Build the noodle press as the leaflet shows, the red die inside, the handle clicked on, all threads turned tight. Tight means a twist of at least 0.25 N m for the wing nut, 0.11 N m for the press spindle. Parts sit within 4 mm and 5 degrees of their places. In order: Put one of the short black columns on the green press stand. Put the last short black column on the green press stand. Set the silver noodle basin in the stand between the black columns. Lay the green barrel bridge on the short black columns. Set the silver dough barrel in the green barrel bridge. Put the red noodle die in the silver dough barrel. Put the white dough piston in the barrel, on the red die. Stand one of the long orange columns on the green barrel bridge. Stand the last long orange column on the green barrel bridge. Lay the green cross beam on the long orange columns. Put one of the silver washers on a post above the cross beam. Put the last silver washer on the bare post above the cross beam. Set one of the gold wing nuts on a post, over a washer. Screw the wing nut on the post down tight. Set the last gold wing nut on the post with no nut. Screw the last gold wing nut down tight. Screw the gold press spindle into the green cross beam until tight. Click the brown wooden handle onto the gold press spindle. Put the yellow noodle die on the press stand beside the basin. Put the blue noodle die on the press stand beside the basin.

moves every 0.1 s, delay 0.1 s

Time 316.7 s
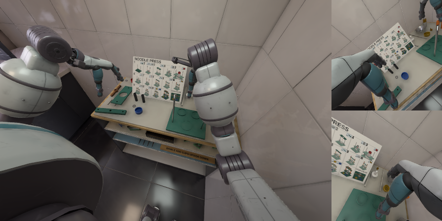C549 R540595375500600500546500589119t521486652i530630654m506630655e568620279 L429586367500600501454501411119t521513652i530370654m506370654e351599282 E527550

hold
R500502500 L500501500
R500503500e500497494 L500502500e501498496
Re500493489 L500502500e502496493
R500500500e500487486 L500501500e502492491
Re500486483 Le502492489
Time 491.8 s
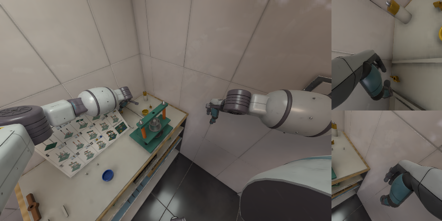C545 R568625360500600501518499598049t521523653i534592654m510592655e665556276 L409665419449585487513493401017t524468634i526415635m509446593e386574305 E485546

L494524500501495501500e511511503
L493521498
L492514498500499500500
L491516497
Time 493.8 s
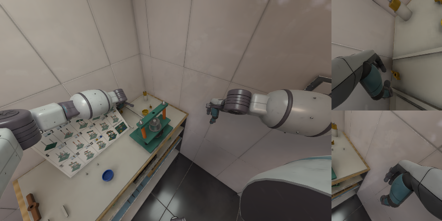C545 R569624360500600501518499598049t521523653i534592654m510592655e665556276 L404664417452587493505495400018t524469633i526415635m509446593e378572300 E485546

hold
L502504494497498500500
L504509489494496500500
L506512486493494500500
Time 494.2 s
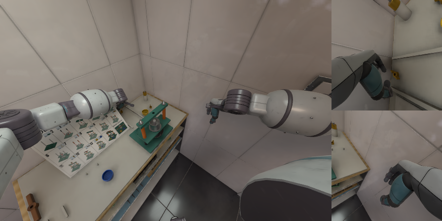C545 R568624360500600501518499598049t521523653i534592654m510592655e665556277 L405665415452587489507491401018t524469633i526415635m509446593e379572301 E485546

L505512487493494501500
L503511491495496501500
L502511495
L502509498
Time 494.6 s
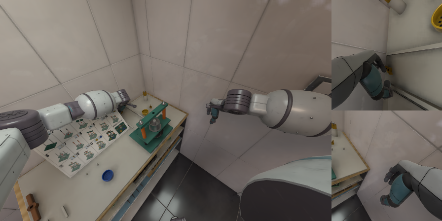C545 R568624360500600501518499598049t521523653i534592654m510592655e664556276 L406669411452586480513485402018t524469633i526415635m509446593e382575302 E485546

L503508498
L505508496
L509508494
L511507492i500500501
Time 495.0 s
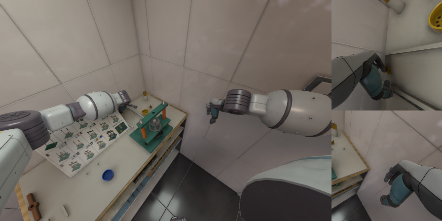C545 R568625360500600501518499598049t521523653i534592654m510592655e664556277 L408670411452586481514486402019t524469633i525414635m509446593e382575302 E485546

L514507491e502500502
L514503491
L515504490i500502500
L513501491
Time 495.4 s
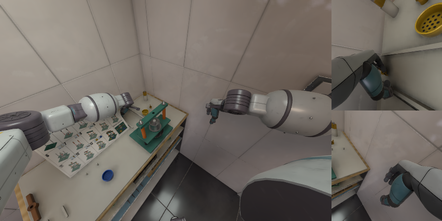C545 R568625360500600500518500598049t521523653i534592654m510592655e664556276 L414671406452586481513485402018t524469633i525415635m509446593e382576302 E485546

L513499492
L514500491
L515501490
L513501491
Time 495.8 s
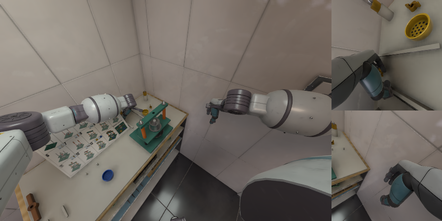C545 R568624360500600501518499598049t521523653i534592654m510592655e665556276 L419671403452586481513485402018t524469633i525416635m509446593e382576302 E485546

L511501493
L507501496
hold
hold
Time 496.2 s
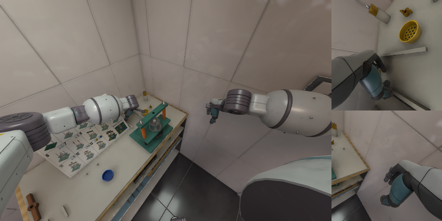C545 R568624360500600501518499598049t521523653i534592654m510592655e665556276 L422671401452586480513485402018t524469633i525416635m509446593e382577302 E485546

hold
L503493505
L506486511
L507481514500498499500e509489510
L504484513500495499500
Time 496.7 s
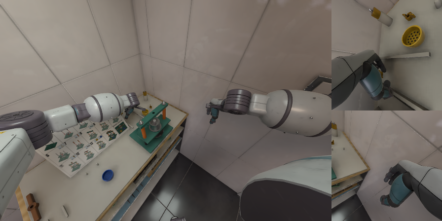C545 R568624360500600501518499598049t521523653i534592654m510592655e665556277 L424666404453586480514484402018t524469633i525416635m509446593e385575304 E485546

L500487511500490497500
L496492508500486495500
L492496506501483495500
L492496506502482495500
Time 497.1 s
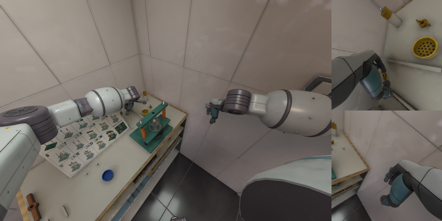C545 R568625360500600501518499598049t521523653i534592654m510592655e664556276 L423662408462588472530483406018t524469633i525416635m509446593e388574306 E485546

L493497505503481495500
L493497504503481495500e505501503
L494497503504481496500
L494498502505482497500
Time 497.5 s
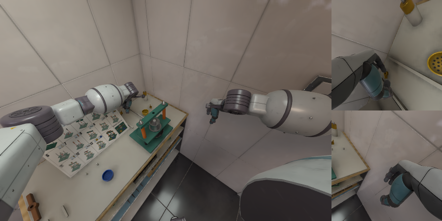C545 R568625360500600501518499598049t521523653i534592654m510592655e664556276 L421661409477592467553484417018t524469633i525416635m509446593e390575308 E485546

L495499502506482498500
L495499501506481498500
R500500500 L496500500506481498500
L497501499507482499500
